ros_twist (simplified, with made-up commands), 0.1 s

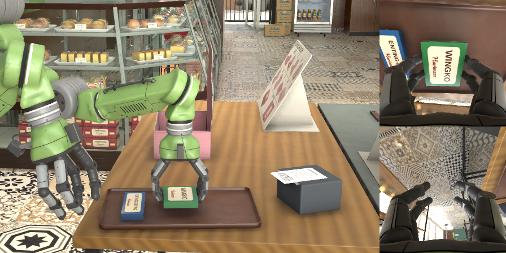R 509 -239 161, 34 0 -94, 0 100 1, 48, tips 18 -31 147, 18 32 146, -18 32 146, -18 -31 147. L 581 137 39, 0 0 -100, 95 32 0, 74, tips 19 46 147, 18 -44 146, -18 -44 146, -18 46 147. Base. Camera 964 -1129 571, -26 93 -27, 96 27 0

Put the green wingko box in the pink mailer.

right_twist: {linear: {x: 0.000, y: 0.000, z: 0.000}, angular: {x: 0.00, y: 0.00, z: 0.00}}
right_gripper: {position: 0.047}
right_thumb: {thumb_x: 0.000, thumb_y: 0.000, thumb_z: 0.000}
right_index: {index_x: 0.000, index_y: 0.000, index_z: 0.000}
right_middle: {middle_x: 0.000, middle_y: 0.000, middle_z: 0.000}
right_ring: {ring_x: 0.000, ring_y: 0.000, ring_z: 0.000}
left_twist: {linear: {x: -0.045, y: 0.153, z: 0.177}, angular: {x: 0.00, y: -0.02, z: 0.62}}
left_gripper: {position: 0.059}
left_thumb: {thumb_x: 0.000, thumb_y: 0.000, thumb_z: 0.000}
left_index: {index_x: 0.000, index_y: 0.000, index_z: 0.000}
left_middle: {middle_x: 0.000, middle_y: 0.000, middle_z: 0.000}
left_ring: {ring_x: 0.000, ring_y: 0.000, ring_z: 0.000}
cmd_vel: {linear: {x: 0.000, y: 0.000}, angular: {z: 0.00}}
